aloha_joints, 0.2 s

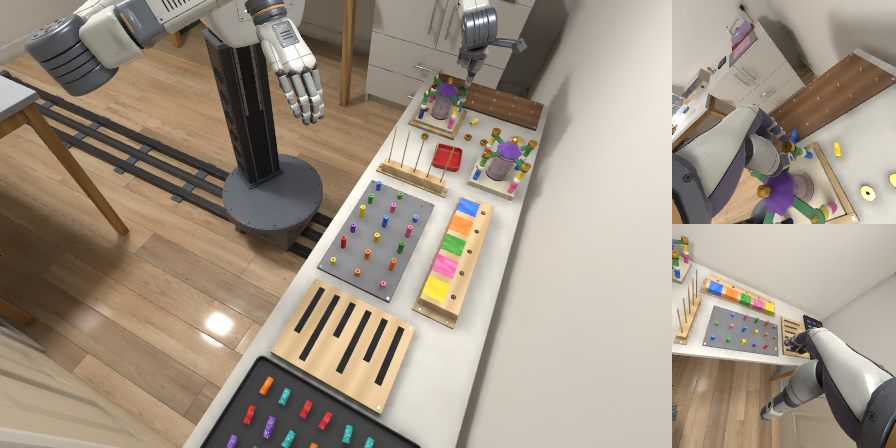R joints 90 46 -69 123 -114 97 -110, 504 -149 1089, 0 0 -100, 100 0 0, 96, tips 15 -12 123, 21 106 124, 4 106 125, -13 107 122, -28 104 102. L joints 88 56 -98 92 71 -113 150, 513 424 918, 0 0 -100, 43 -90 0, 7, tips 16 -32 124, 15 -62 125, 6 -45 62, -10 -43 56, -22 -41 51. Torso joints 675. Base. Camera 1014 -471 1517, -44 38 -81, 61 79 4
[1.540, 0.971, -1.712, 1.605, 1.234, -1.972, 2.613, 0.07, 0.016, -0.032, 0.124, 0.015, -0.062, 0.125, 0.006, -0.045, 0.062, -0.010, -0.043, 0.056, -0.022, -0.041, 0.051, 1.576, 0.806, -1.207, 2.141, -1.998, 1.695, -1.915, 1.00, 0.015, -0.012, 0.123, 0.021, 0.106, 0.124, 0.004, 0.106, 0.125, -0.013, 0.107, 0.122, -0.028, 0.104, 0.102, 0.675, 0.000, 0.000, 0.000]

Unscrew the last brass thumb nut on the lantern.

[1.590, 0.995, -1.782, 1.668, 1.197, -1.910, 2.520, 0.08, 0.016, -0.030, 0.124, 0.015, -0.064, 0.125, 0.006, -0.045, 0.062, -0.010, -0.044, 0.055, -0.021, -0.041, 0.051, 1.574, 0.807, -1.209, 2.143, -2.001, 1.693, -1.914, 1.00, 0.015, -0.012, 0.123, 0.021, 0.106, 0.124, 0.004, 0.106, 0.125, -0.013, 0.107, 0.122, -0.028, 0.104, 0.102, 0.676, 0.000, 0.000, 0.000]
